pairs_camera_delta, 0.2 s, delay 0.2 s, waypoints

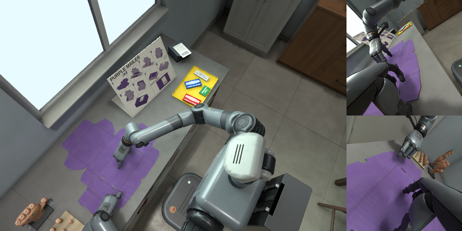R -277 239 1221, -18 40 90, -54 72 -43, 71, tips 16 -15 121, 29 102 125, 6 44 75, -13 40 67. L -295 450 1119, -3 34 94, -27 90 -33, 32, tips 17 -13 110, 27 -80 111, 6 -44 75, -13 -40 67. Camera 1232, 6 -44 -90

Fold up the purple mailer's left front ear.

R: position x=+1 y=+6 z=+16 rotation rx=-0.4 ry=+0.7 rz=-0.4 grip=-16 thumb thumb_x=+2 thumb_y=+10 thumb_z=+3 index index_x=+0 index_y=+4 index_z=-1 middle middle_x=+0 middle_y=+0 middle_z=+1 ring ring_x=+0 ring_y=+0 ring_z=+0 | L: position x=-2 y=+0 z=+2 rotation rx=+0.0 ry=-0.2 rz=-0.4 grip=-1 thumb thumb_x=+0 thumb_y=+0 thumb_z=+0 index index_x=+1 index_y=+0 index_z=+1 middle middle_x=+0 middle_y=+0 middle_z=+0 ring ring_x=+0 ring_y=+0 ring_z=+0
